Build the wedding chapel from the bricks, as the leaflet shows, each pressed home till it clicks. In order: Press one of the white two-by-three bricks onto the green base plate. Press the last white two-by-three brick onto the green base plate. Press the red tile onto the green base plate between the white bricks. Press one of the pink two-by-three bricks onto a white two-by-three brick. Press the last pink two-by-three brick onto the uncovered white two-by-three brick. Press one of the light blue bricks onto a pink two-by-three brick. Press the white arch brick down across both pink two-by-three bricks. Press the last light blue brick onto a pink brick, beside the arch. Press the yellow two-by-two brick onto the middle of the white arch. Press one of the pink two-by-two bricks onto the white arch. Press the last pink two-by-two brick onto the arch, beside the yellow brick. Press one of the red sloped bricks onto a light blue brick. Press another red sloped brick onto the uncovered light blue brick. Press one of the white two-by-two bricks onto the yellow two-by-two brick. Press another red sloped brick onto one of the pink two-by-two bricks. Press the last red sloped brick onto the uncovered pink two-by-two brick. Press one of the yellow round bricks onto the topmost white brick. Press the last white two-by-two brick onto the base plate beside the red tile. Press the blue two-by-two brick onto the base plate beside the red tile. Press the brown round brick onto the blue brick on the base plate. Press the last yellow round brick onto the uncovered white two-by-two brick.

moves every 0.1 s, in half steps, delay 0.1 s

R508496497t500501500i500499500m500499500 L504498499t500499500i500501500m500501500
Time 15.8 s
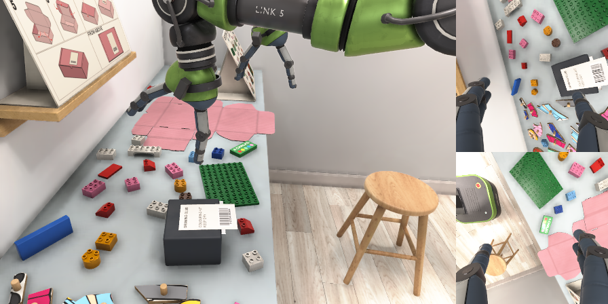C530 R530564468500600500409500542126t500425646i512574647m488574647e592478449 L478566390457588520580548463126t500575645i512426647m488426647e567503349

R506498499500498502500t500509500i500491500m500491500 L516500500502496498500t500491500i500509500m500509500
R500502500503494506500t500512500i500488500m500488500 L535506501503488494500t500488500i500512500m500512500
R494510501506486515500t500511500i500489500m500489500 L567514503506476487500t500489500i500511500m500511500
R488516500509476523500t500510499i500490499m500490499 L600522504509464481500t500489500i500511500m500511500
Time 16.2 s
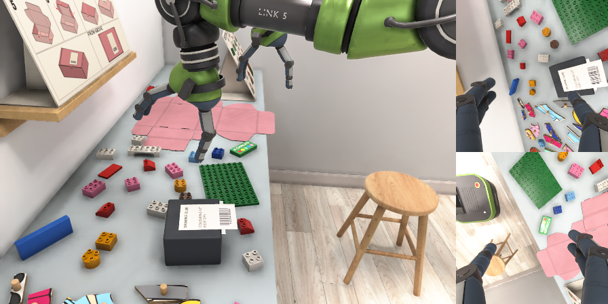C530 R529565468498600501408497539109t500436646i512562647m488562647e592479449 L482567390458589519583546468110t500564646i512437647m488437647e570506348

R494524497512462527500t500511500i500489500m500489500 L628530504513452474500t500489500i500511500m500511500
R501528492514444528500t500511500i500489500m500489500 L646534506514446470500t500489500i500511500m500511500
R520530485515430522500t500512500i500488500m500488500 L656538506514440470500t500489500i500511500m500511500
R537530479516420514500t500511500i500489500m500489500 L661538508512438468500t500489500i500511500m500511500
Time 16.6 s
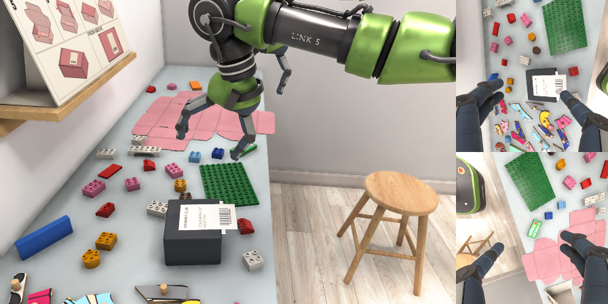C530 R528570468482598505403482513084t500449646i512550647m488550647e603496443 L503572391467593515594534497084t500551646i512450647m488450647e583515344

R557528474517416504500t500511500i500489500m500489500 L662540506510436468500t500489500i500511500m500511500
R572526468516414496500t500511500i500488500m500488500 L663538508508436469500t500489500i500511500m500511500
R591526461514416488500t500512500i500488500m500488500 L662540506506436471500t500489500i500512500m500512500
R609526454512416482500t500501500i500499500m500499500 L663540508504436471500t500497500i500502500m500502500
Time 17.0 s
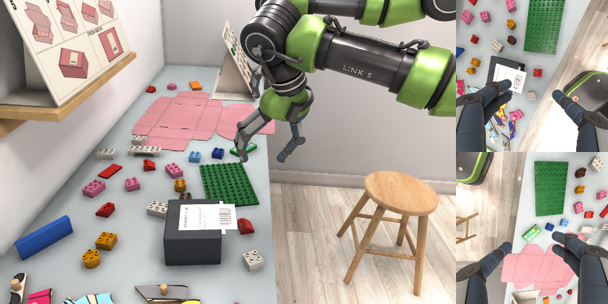C530 R538574463480598504408482466057t500462646i512536647m488536647e617510435 L529579393478597509593518532058t500538646i512463647m488463647e600523337

R626528450509418477500t500510498i500493499m500493499 L662540506502434473500t500491498i500507499m500507499
R636528447504422471500t500504500i500496500m500496500 L660540506500434474500t500496500i500504500m500504500
R638528446502426471500t500510498i500492499m500492499 L658538506499434476500t500491498i500508499m500508499
R630528449501428476500t500519495i500484497m500484497 L650536505497438476500t500481495i500516497m500516497
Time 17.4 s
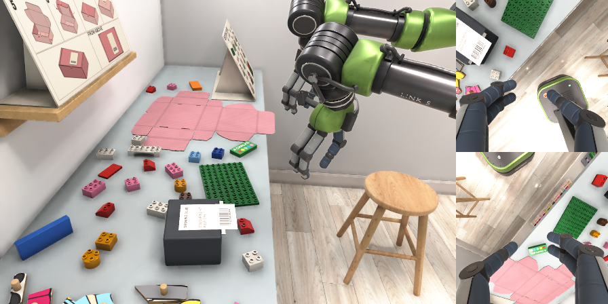C530 R558579455492600501430495429044t500469645i512531647m488531647e636521428 L555586394490599504577506563045t500531645i512469647m488469647e617528329

R615530454501426482500t500505499i500496499m500496499 L630532506497446480500t500496499i500503499m500503499
R597530460501426490500t500494502i500503501m500503501 L604524504498458484500t500505502i500497501m500497501
R576528469501434496500t500489503 L569516502499472490500
R557522478500446498500 L538508501499484494500i500496501m500496501
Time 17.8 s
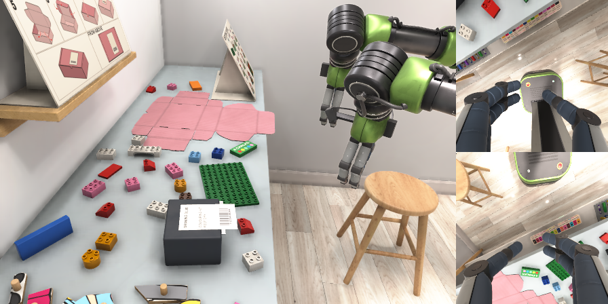C530 R575584448500600500463500407039t500472645i512528646m488528646e655527424 L573590394499600500559501581040t500529645i512471646m488471646e627528321

R536514485500464500500 L516504500
R519508491500480500500
hold
hold
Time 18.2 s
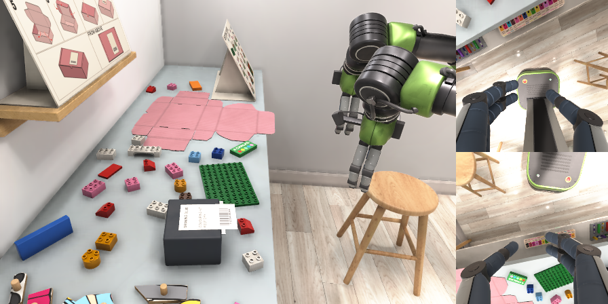C530 R580586446500600500479500402043t500469645i512529647m488529647e662528423 L575591394500600500556500583044t500531646i512470647m488470647e627528320

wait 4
R504498497 L502498500
hold
hold
R502498500 L504498499
hold
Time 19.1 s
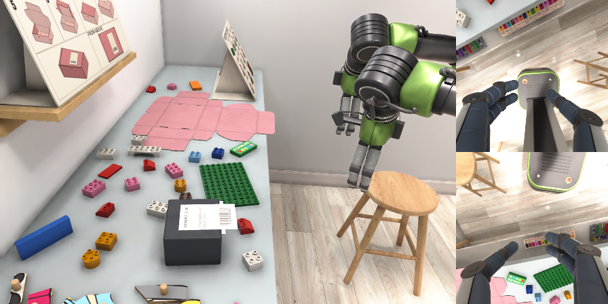C530 R580586446500600500479500402043t500469645i512529647m488529647e662528423 L575591394500600500556500583044t500531646i512470647m488470647e628528320

hold
hold
B502500501
B507500502
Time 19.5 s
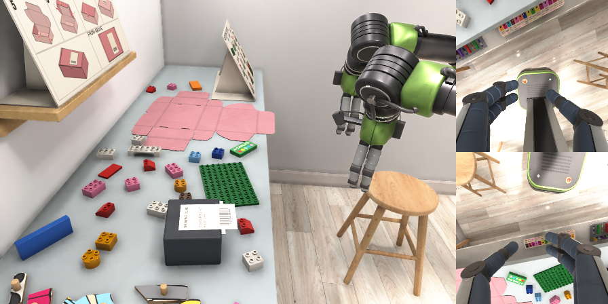C530 R580585446500600500479500402043t500469645i512529647m488529647e662528423 L576591394500600500556500583044t500531646i512470647m488470647e627528320

B514500504
B522500506
B529500508
B535500510
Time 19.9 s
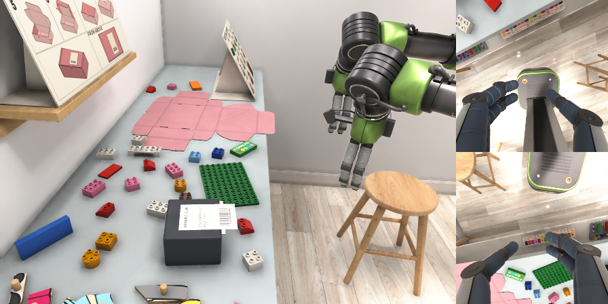C530 R571585448500600500481500402043t500469645i512529647m488529647e653528427 L568590396500600500555500584044t500531646i512470647m488470647e621528323

B541500512
B547500513
B551501514
B555501516
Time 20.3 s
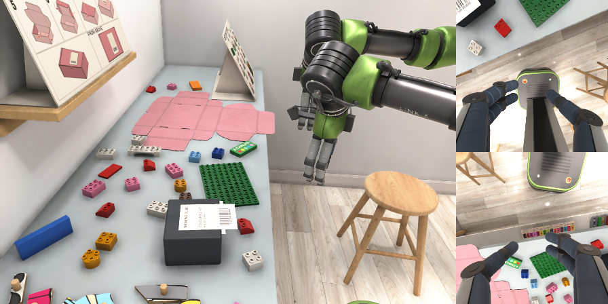C530 R550585452500600500484500401043t500469645i512529647m488529647e634528434 L549591401500600500551500586044t500531646i512470647m488470647e605528329

B558501517
B561501517
B562501518
B563500518
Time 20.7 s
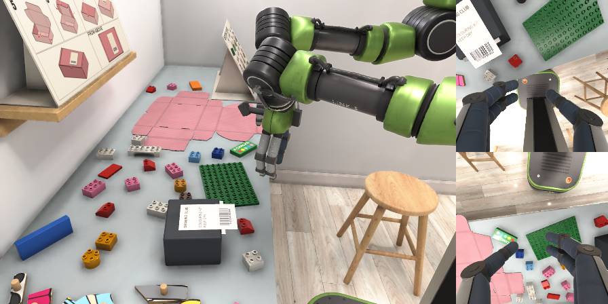C530 R522586456500600500489500401043t500469645i512529647m488529647e607528442 L524591405500600500547500588044t500531646i512470647m488470647e583528336

B563500518
B562501518
B559501517
B557501516
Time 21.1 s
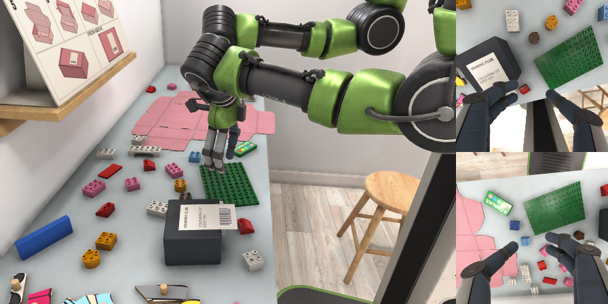C530 R494586459500600500495500400043t500469645i512529647m488529647e579528450 L498591408500600500542500591044t500531646i512470647m488470647e561528342

B554500515
B550500515
B544500513
B538501511
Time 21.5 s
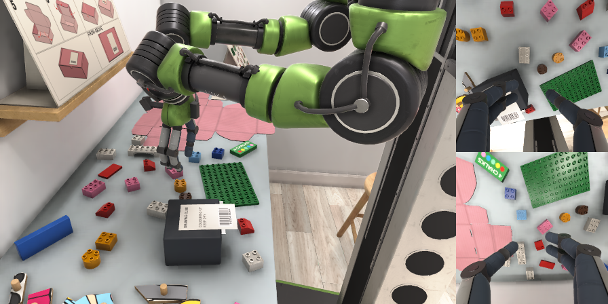C530 R470586460500600500499500400043t500469645i512529647m488529647e556528455 L476591409500600500538500592044t500531646i512470647m488470647e543528346

L504498498 B532500509
B526500508
B520500506
B512500503
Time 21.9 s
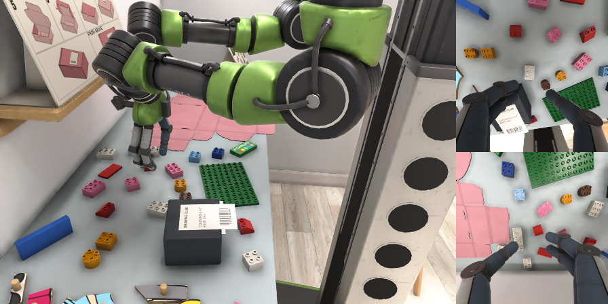C530 R458586460500600500501500400043t500469645i512529647m488529647e543528457 L465591409500600500536500593044t500531646i512470647m488470647e533528348

B505500501
hold
hold
hold
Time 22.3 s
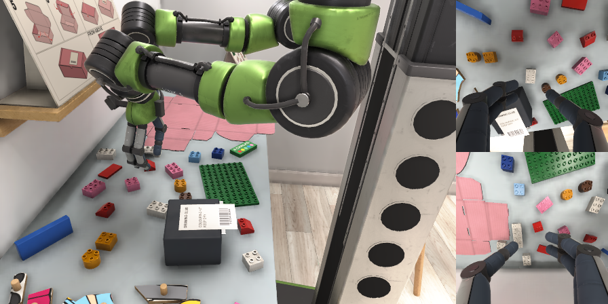C530 R457585460500600500501500400043t500469645i512529647m488529647e542528457 L464591409500600500536500593044t500531646i512470647m488470647e531528348

hold
hold
hold
hold
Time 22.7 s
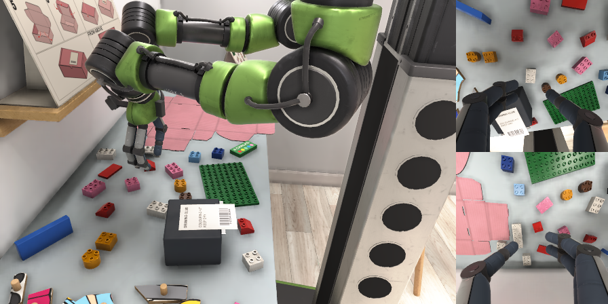C530 R456586460500600500501500400043t500469645i512529647m488529647e542528457 L463591409500600500536500593044t500531646i512470647m488470647e531528348

hold
hold
R502504500 L502504500
R500516500e498518500 L500516500e498518502
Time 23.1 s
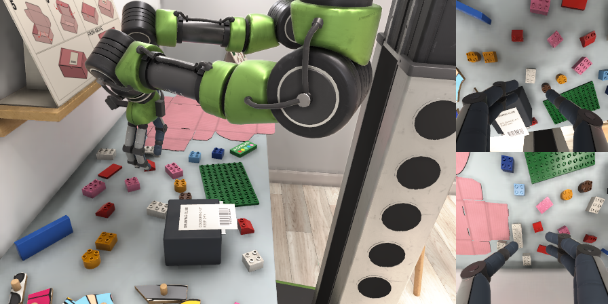C530 R456586460500600500501500400043t500469645i512529647m488529647e542528457 L464591409500600500536500593044t500531646i512470647m488470647e531528348

R500536500e498536500 L500536500e498536502
R500554500e498552500 L500554500e500552500
R502562500e500556500 L502562500e500556500
R502564500e500556500 L502564500e500556500
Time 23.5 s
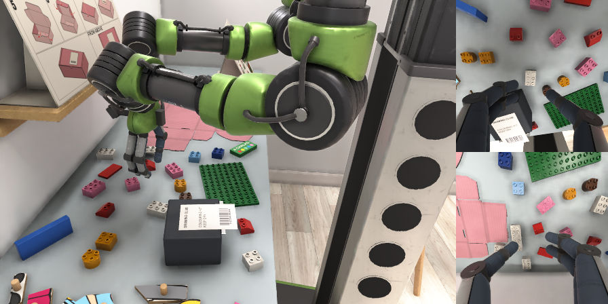C530 R456593460500600500501500400043t500469645i512529647m488529647e542534457 L463598409500600500536500593044t500531646i512470647m488470647e531535348

R502554498e500556500 L502554500e500556500
R502538498e500550500 L502538498e500550500
hold
R502506500
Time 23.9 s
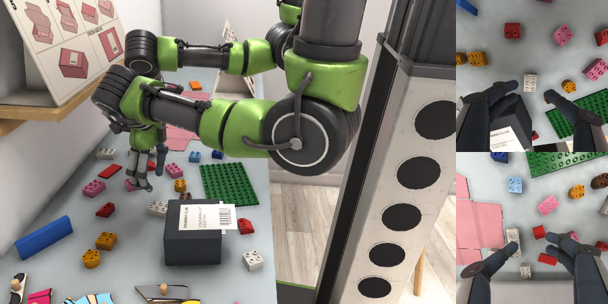C530 R456600460500600500501500400043t500469645i512529647m488529647e542542457 L464605409500600500536500593044t500531646i512470647m488470647e531543348

hold
hold
R492504503499498510500 L515504493500498500500
R479508506500494520500 L523510486500496500500
R459516512503490536500 L523516486
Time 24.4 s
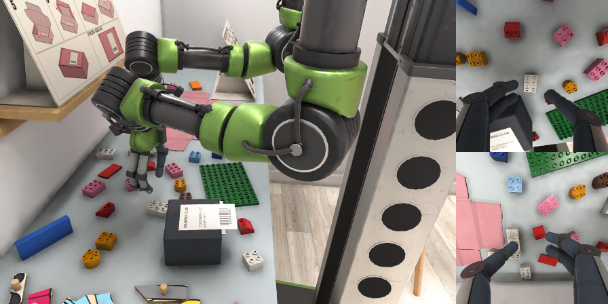C530 R455601461498600500502500400043t500469645i512529647m488529647e543543457 L464606409500600500535500593044t500531646i512470647m488470647e533543347

R440522517504488551500 L517520489500496500500
R416530523503490560500 L506518497
R395536527502494566500 L504516498
R385538530499502558500 L502512500
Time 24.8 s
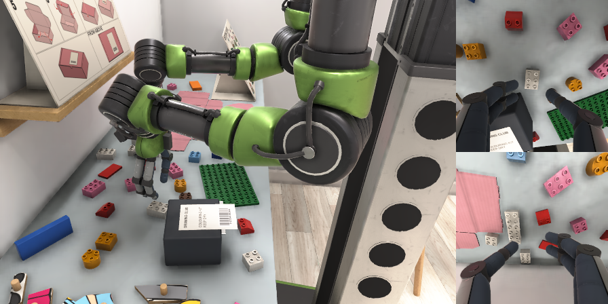C530 R444604464472596501507503400043t500469645i512529647m488529647e546543458 L467609407500600500534500594044t500531646i512470647m488470647e534543346

R387536528494510546500 L500508500
R406528524493514530500
R428522518492514519500
R457520512
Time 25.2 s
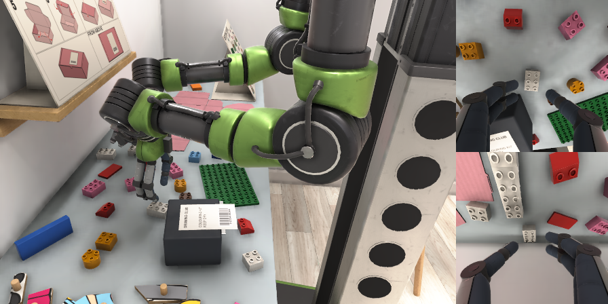C530 R427610468450587500502502400043t500469645i512529647m488529647e538542457 L466610407500600500533500594044t500531646i512470647m488470647e534543346

R479520506
R494518503
R500516500
R502512500
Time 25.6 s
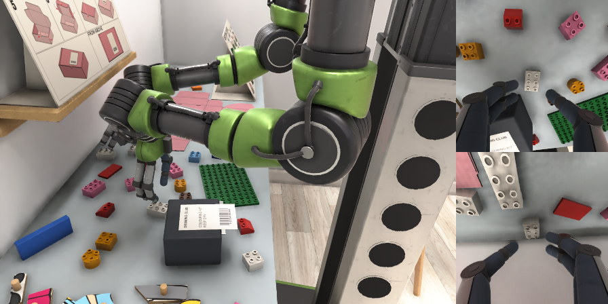C530 R422613469447585501499500400043t500469645i512529647m488529647e534542457 L467610407500600500533500594044t500531646i512470647m488470647e534543346

hold
hold
hold
R502500500
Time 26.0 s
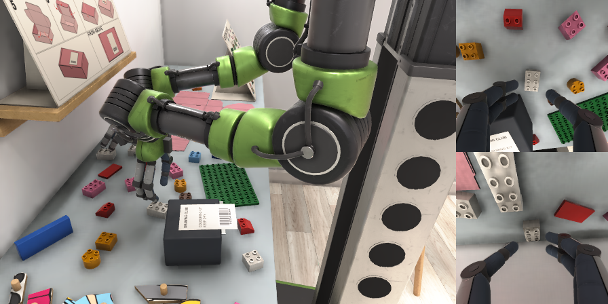C530 R422615469447585501499500400043t500469645i512529647m488529647e534542457 L467610407500600500533500594044t500531646i512470647m488470647e534543346

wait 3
R498510498
R492522497
R488534497
R484536499
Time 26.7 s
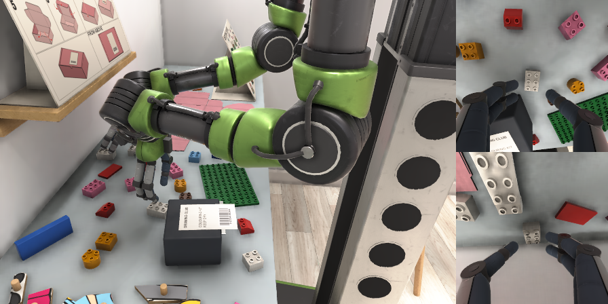C530 R421618469447585501499500400043t500469645i512529647m488529647e532541457 L467610407500600500533500594044t500531646i512470647m488470647e534543346

R484536499
R484532499
R490522499
hold
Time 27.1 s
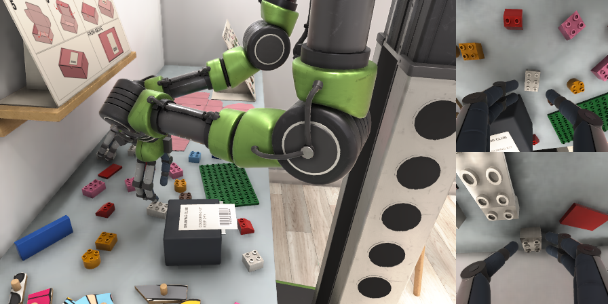C530 R419623469447585501499500400043t500469645i512529647m488529647e527540457 L466610407500600500533500594044t500531646i512470647m488470647e534543346

hold
Rt500504500i500496500m500496500
Rt500505500i500495500m500495500
Rm500495500 L502500500
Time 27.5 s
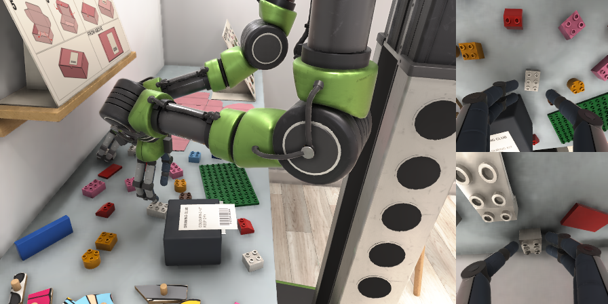C530 R418623469447585500499500400038t500472645i512528647m488527647e526540457 L467610407500600500533500594044t500531646i512470647m488470647e534543346

Rt500505500i500495500m500495500
Rt500501500i500499500m500499500
Rt500506499i500495499m500495499
Rt500511496i500490497m500491497
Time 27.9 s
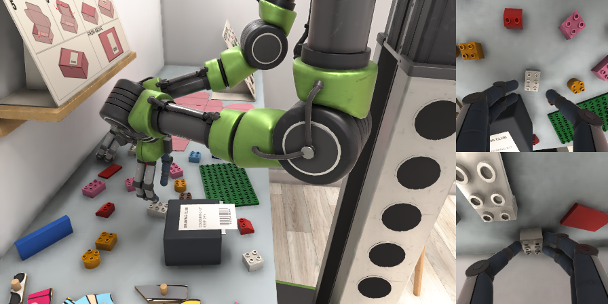C530 R418623469447585500499500400032t500476645i512526647m488523647e526540457 L467610407500600500533500594044t500531646i512470647m488470647e534543346

Rt500512496i500489497m500490497
Rt500507498i500493499m500493498
Rt500504500i500495500m500494499
Rt500505499i500495499
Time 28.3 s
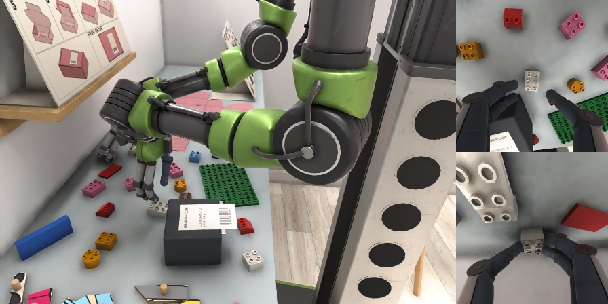C530 R418624469447585500499500400027t500478644i512523646m488522646e526540457 L467610407500600500533500594044t500531646i512470647m488470647e534543346

hold
Rt500507498i500494499
Rt500505499i500496500m500495499
Rt500504499m500496499
R506494501t500503499i500497499m500497499
R512480501t500502500i500498500
R530466501i500499500m500498500
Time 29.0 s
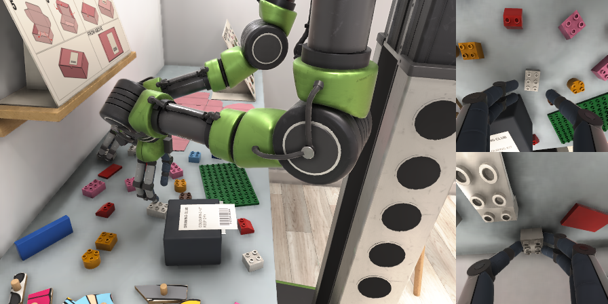C530 R419623469447585501499500400028t500478645i512523647m488522646e527540457 L467610407500600500533500594044t500531646i512470647m488470647e534543346

R556456501t500501500
R584464501m500499500
R604476501m500500499
R616488502m500501500
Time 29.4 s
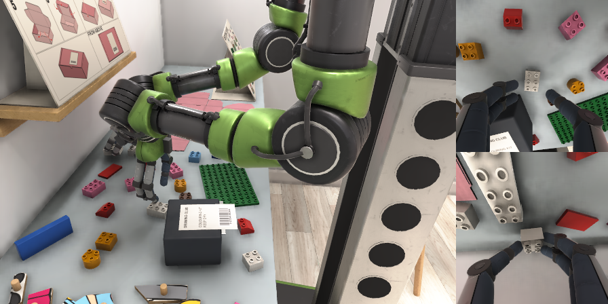C530 R428618469447585501499500400028t500477645i512524647m488521646e541543458 L467610407500600500533500594044t500531646i512470647m488470647e534543346

R620496503t500501500
R624498505t500500499i500499499
R624500505t500499500
R622500505
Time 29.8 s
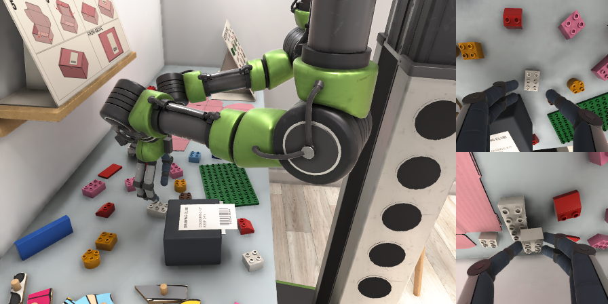C530 R447617470447585501499500400029t500477645i512524647m488522646e560542459 L467610407500600500533500594044t500531646i512470647m488470647e534543346

R618502504t500503500i500498500m500498500
R598510503t500504499
R568522502
R536532501i500497499m500498499
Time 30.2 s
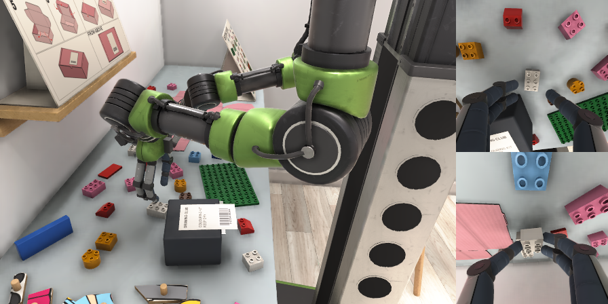C530 R465618470447585501499500400027t500478645i512524647m488521647e575540461 L467610407500600500533500594044t500531646i512470647m488470647e534543346

R516538499i500496499
R506532499t500501500i500498500m500499500
Rt500499500i500501500m500501500
Rt500498500i500502500m500502501
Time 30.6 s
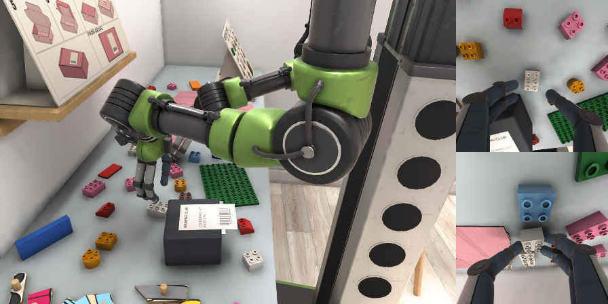C530 R468623470447585501499500400027t500478645i512524647m488520646e575540461 L467610407500600500533500594044t500531646i512470647m488470647e534543346

Rt500497500i500504500m500504501
Rt500496500i500505500m500506501
Rt500494500i500506500m500511501
Ri500503500m500512501
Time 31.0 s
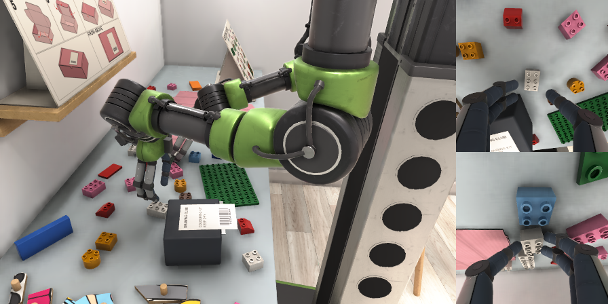C530 R468623470447585500499500400034t500474645i512528647m488523646e575540461 L467610407500600500533500594044t500531646i512470647m488470647e534543346

Rt500496501m500510501
Rt500498500
Rm500499500
Ri500501500
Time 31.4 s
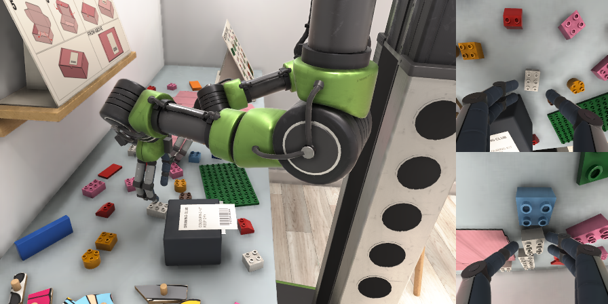C530 R468623470447585500499500400045t500470645i512529647m488533647e575540461 L467610407500600500533500594044t500531646i512470647m488470647e534543346

hold
hold
R500500500501500490500m500499500
R498498502500500478500
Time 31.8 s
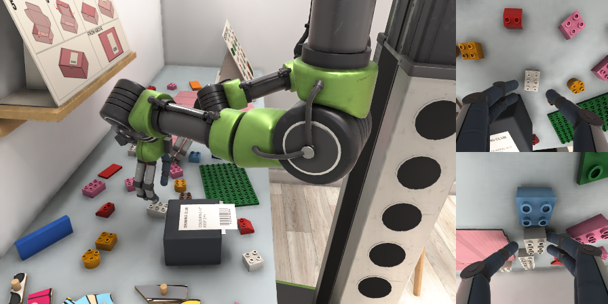C530 R468624470448585500499500400044t500469645i512530646m488531647e574540461 L467610407500600500533500594044t500531646i512470647m488470647e534543346

R496494502501500462500
R492492501501500448500i500501501
R490490499499500438500
R492488499498500434500i500499500
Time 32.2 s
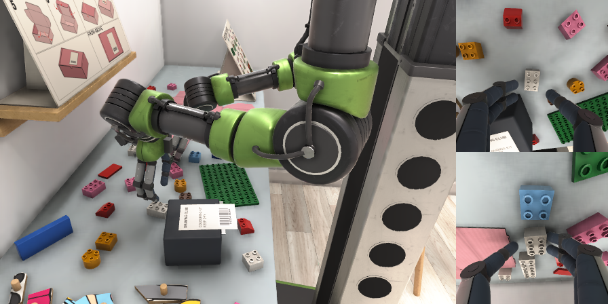C530 R467623471470595501499501400044t500469645i512531647m488530647e565542460 L467610407500600500533500594044t500531646i512470647m488470647e534543346

R494488497499500442500i500499500
R496490498498500454500
R498494498498500472500
hold
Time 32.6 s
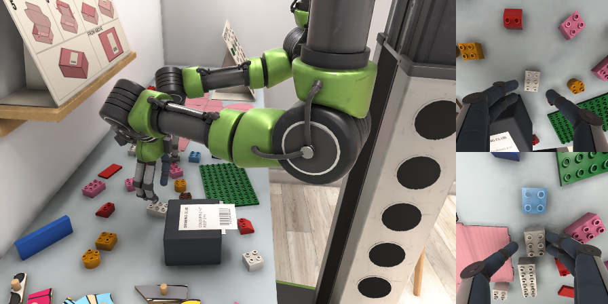C530 R467622470498600500499500400044t500469645i512530647m488530647e551543458 L467610407500600500533500594044t500531646i512470647m488470647e534543346

hold
hold
hold
R501504494
R501510490502502500500t500504501i500495500m500495500
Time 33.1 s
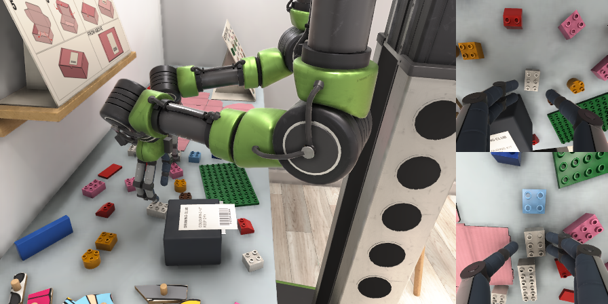C530 R467622470500600500499500400044t500469645i512530647m488530647e550543458 L467610407500600500533500594044t500531646i512470647m488470647e534543346

R501510490i500494500
Rt500505500m500495500
Rt500502500i500499500m500498500
Rt500507498i500495499m500495499
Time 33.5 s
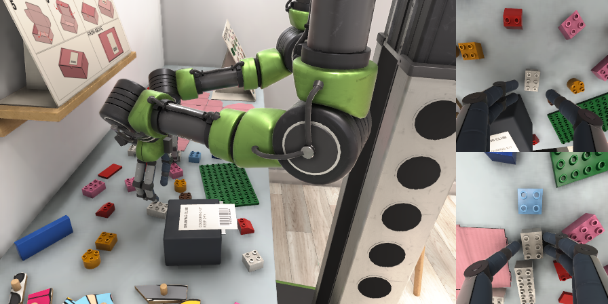C530 R467623469500600500498500400035t500474646i512525647m488526647e549543458 L467610407500600500533500594044t500531646i512470647m488470647e534543346

Rt500503500i500498500m500497500
Rt500505499i500495499m500496499
Rt500508498i500493498m500493498
hold
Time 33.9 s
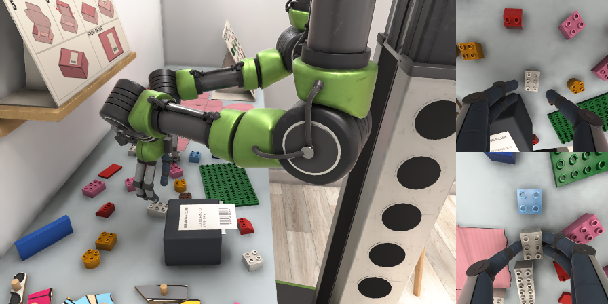C530 R467623469500600500498500400028t500477645i512522647m488523646e549543458 L467610407500600500533500594044t500531646i512470647m488470647e534543346

Rm500494499
Rt500505498i500495499m500496499
Rt500505499
Rt500504499i500496499m500497499
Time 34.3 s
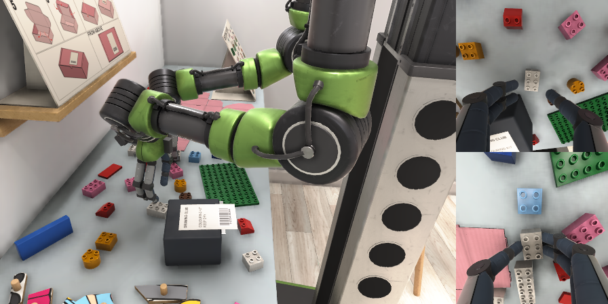C530 R467623469500600500498500400028t500478645i512522646m488522646e549543458 L467610407500600500533500594044t500531646i512470647m488470647e534543346

Rt500503499
Ri500497499
R500488498 L502508498
R500468498t500504499 L502526498
R507444491500490500500t500505499i500496499 L500542498
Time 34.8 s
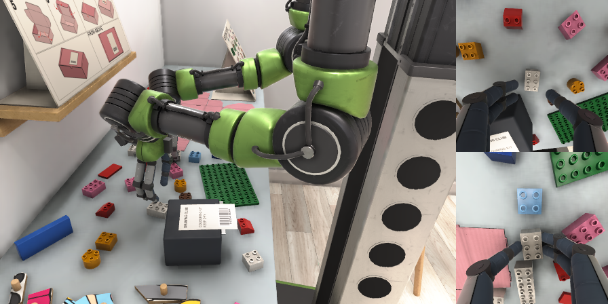C530 R467623469500600500498500400028t500477645i512522646m488522646e549543458 L467611407500600500534500594044t500531646i512470647m488470647e534543346

R520424476500474500500t500506499m500496499 L500552498
R536428457500452500500i500495499 L502554498
R550448436500432500500t500505499 L502552498
R559470425500418500500t500504499i500496499m500497499 L502540500t500494500i500505500m500505500
